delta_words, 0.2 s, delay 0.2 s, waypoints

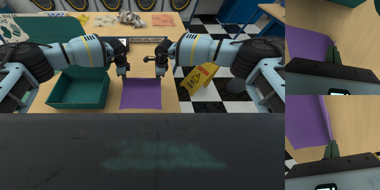R 99 491 413, -1 100 1, 1 -1 100, 2. L -118 491 416, 0 100 0, 1 0 100, 2. Base. Head 0 60. Camera 561, 0 87 50, 100 0 0

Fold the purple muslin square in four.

R up 20 near 40 tipaway 0 close 2 L up 20 near 40 tipaway 0 close 2 B500500500 E500497
